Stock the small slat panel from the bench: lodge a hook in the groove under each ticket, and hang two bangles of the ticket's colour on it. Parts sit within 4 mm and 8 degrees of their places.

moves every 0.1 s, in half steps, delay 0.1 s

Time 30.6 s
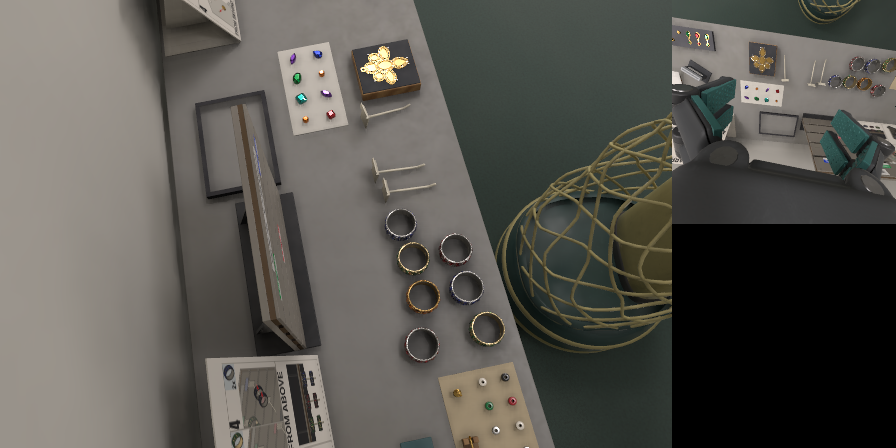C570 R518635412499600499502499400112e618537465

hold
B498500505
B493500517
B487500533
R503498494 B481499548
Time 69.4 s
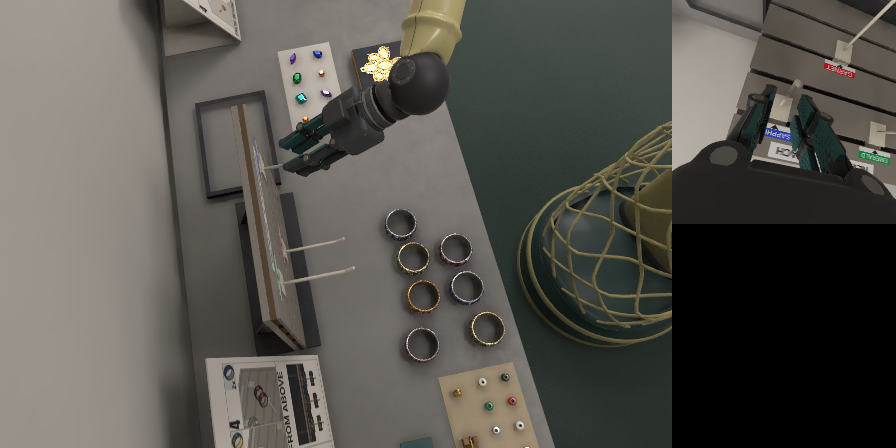C570 R476686347421560486518500402030e562620464

R548480508
R575476509499502496540
R588484505497508492540e512490520
R589502489496514484540e500498500
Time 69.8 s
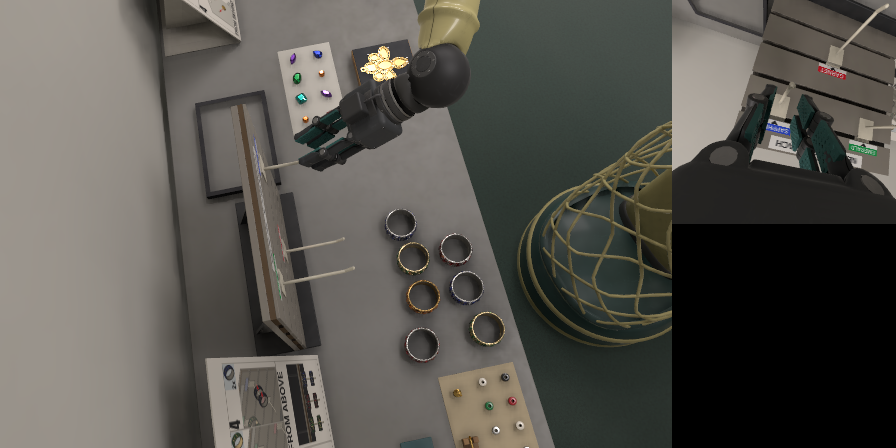C570 R485683349422560486518499402035e564618468

R583524469491520477525
R576540454490524473500
R570546448491526472500
R570546445491524472500e472510434
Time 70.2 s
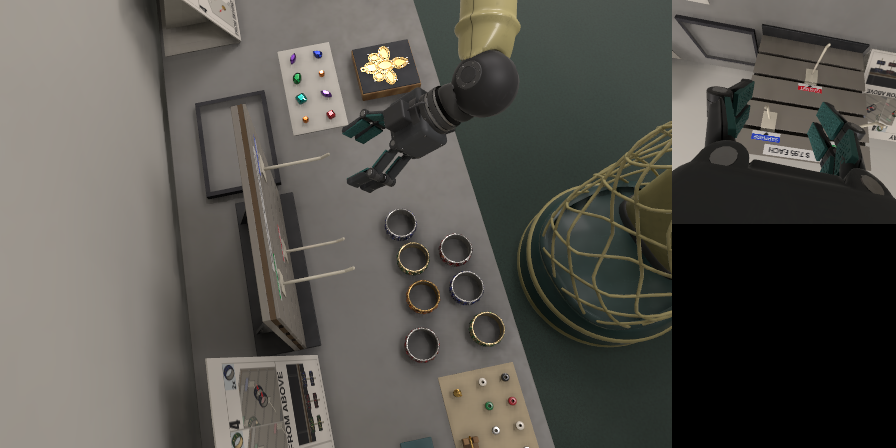C570 R503687344429570491504492400081e562618463

R569546444490524470500e474518438
R566548444488524472500e475524437
R563550444488524472500
R563552444491524472500
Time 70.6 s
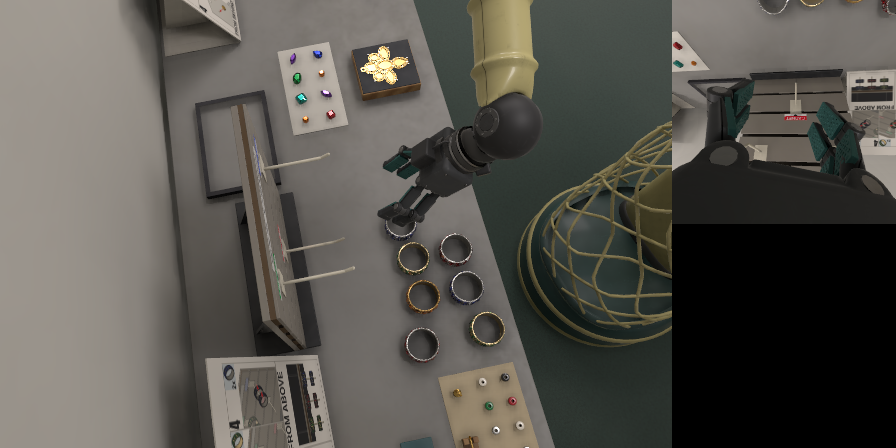C570 R517697332444583497483485403081e557621450

R562550443491524472500
R562550443488524472500
R562552443488524472500e485542452
R559554446488524472500e487550453
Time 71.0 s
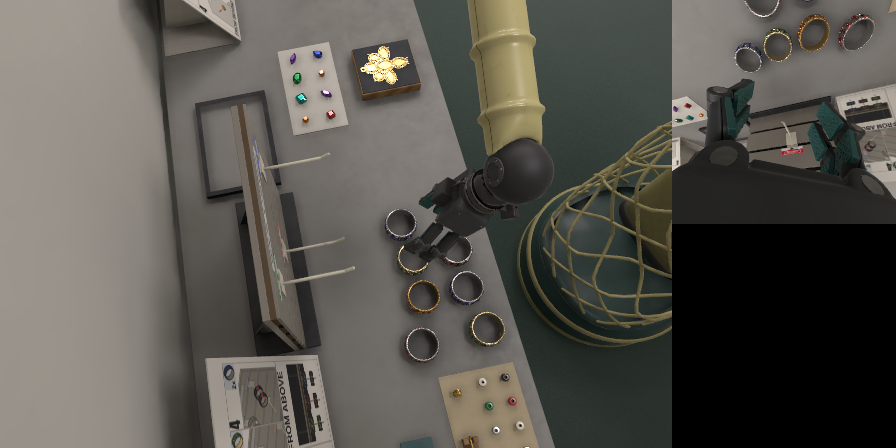C570 R532709318464593499460483410081e552629434

R557556444490522473500e488552455
R556556443488522475500
R556558446487524473500
R555560447488524472500
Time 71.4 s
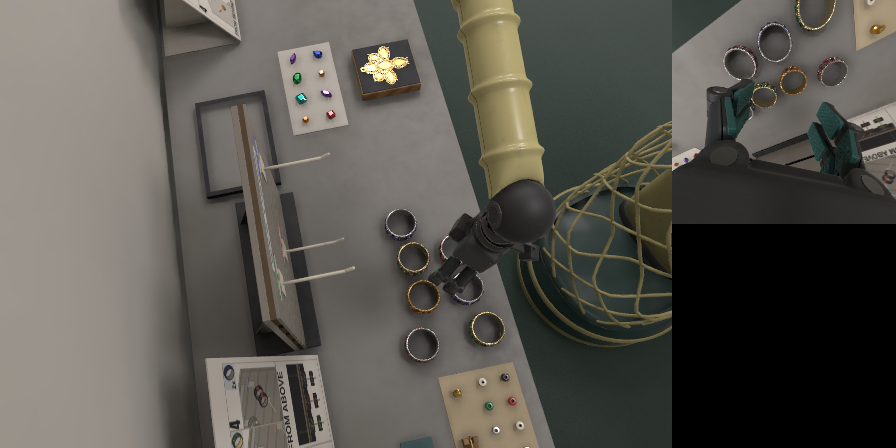C570 R543720308480598496444486418081e550637426

R552564450488524472500
R549566450487522473500
R545566454488522475500e503572480
R535562464490520479500e504568487
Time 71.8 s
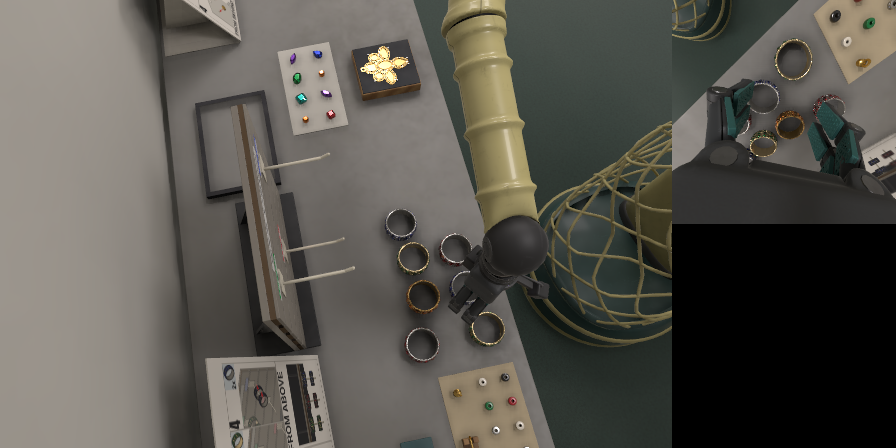C570 R554734296499599490428493431081e549649419

R522552477491516483500e504550496
R510538487493510487500
R506526494494508492500
R503516497
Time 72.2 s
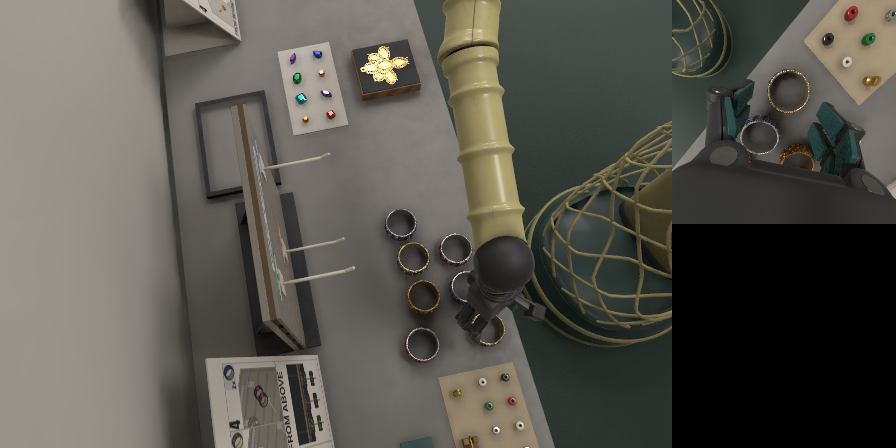C570 R560746290512598483420500441081e550661416

R501506499499502499500
hold
R500500500
hold
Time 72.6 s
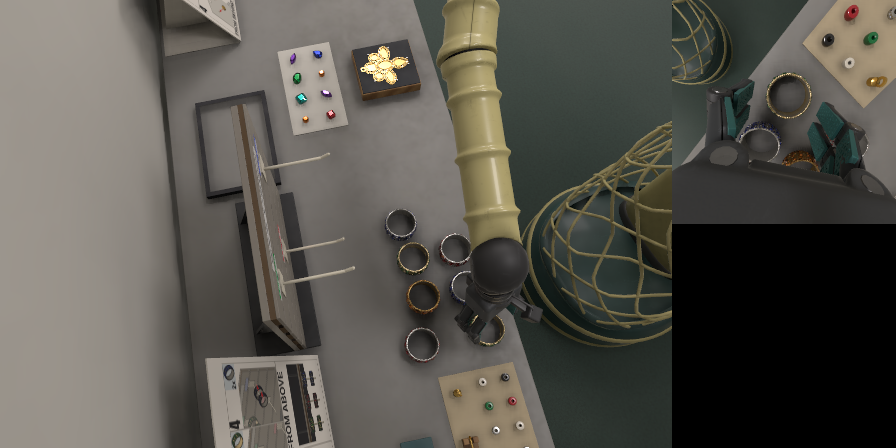C570 R560747290513598482418500442081e550662417

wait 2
R501512493509500506500
R501528487516498510500
R501538487520498514500
R500538494519500515500
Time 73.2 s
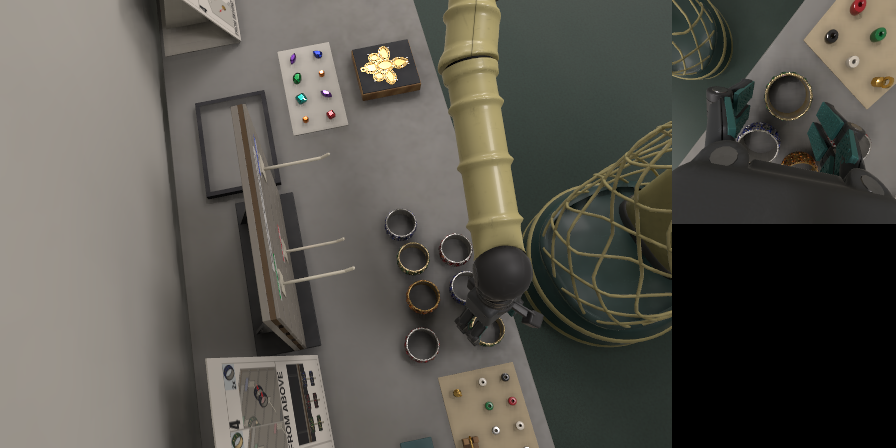C570 R560751289508599489419501441081e550661408

R501530499516500513500
R501522501511500508500
R500512500507500504500
hold
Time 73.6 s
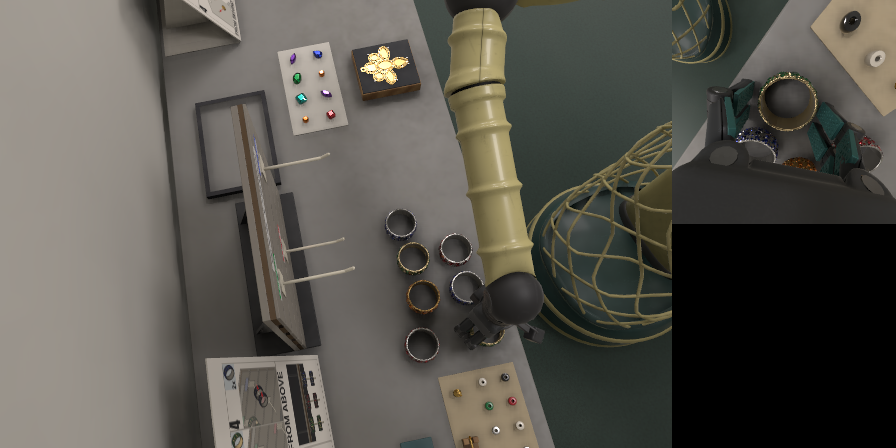C570 R560757289501600500419500442081e551661401

hold
R501498501499500501480
hold
R500500500500500500500
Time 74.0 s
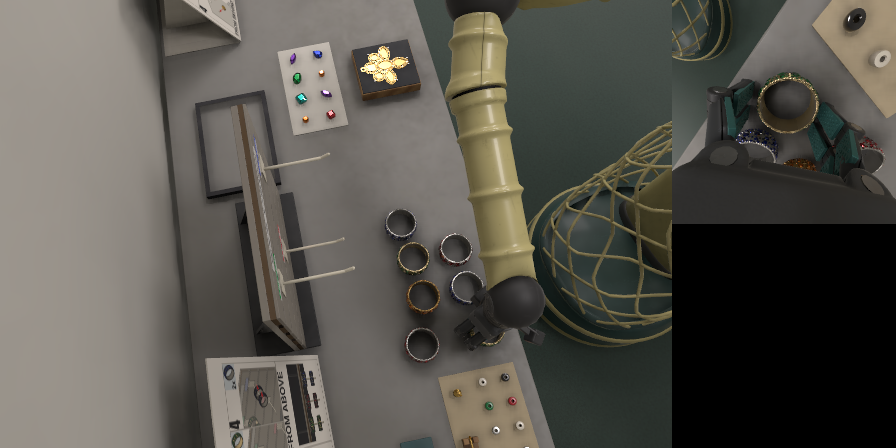C570 R560757289500600500419500441074e551660401

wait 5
R500502500
hold
hold
R499478501499502501500e499494510
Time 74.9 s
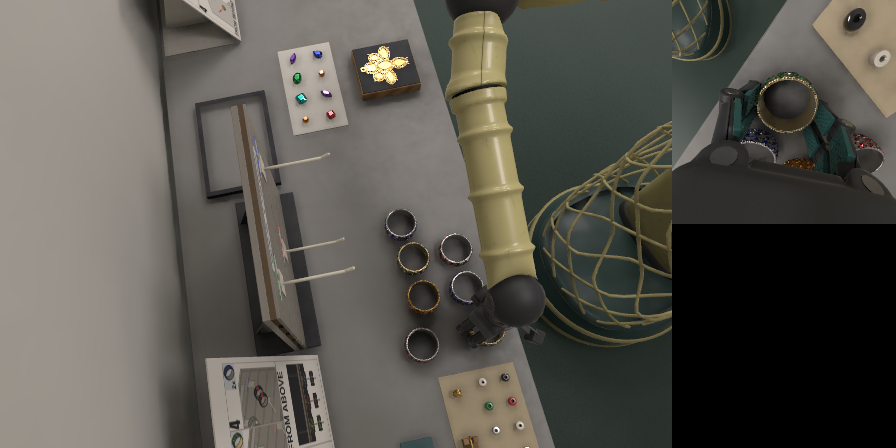C570 R560757289500600500419500441067e551660401

R494452503494506506500e496480521
R489440503487514513500
R489442503480520517500
R484446504479524519500
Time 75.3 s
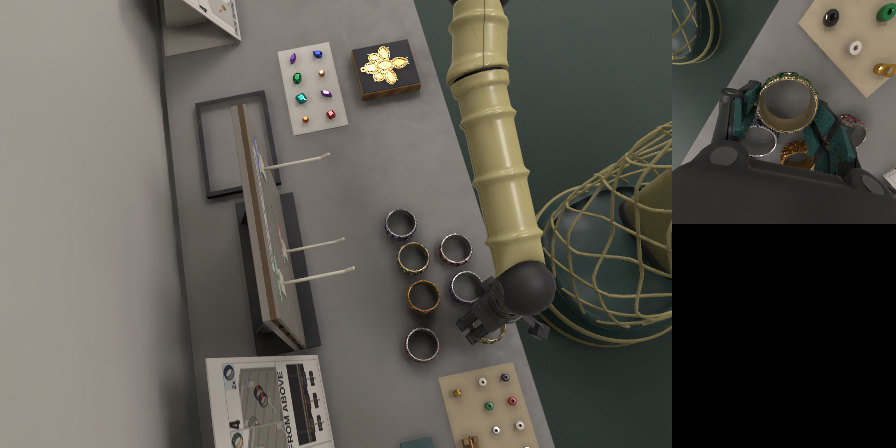C570 R558748289493600493415491448067e550657406

R482448507478524520500
R479450507478524520500e499486547
R476452507478524520500e500496545
R475454509478524520500
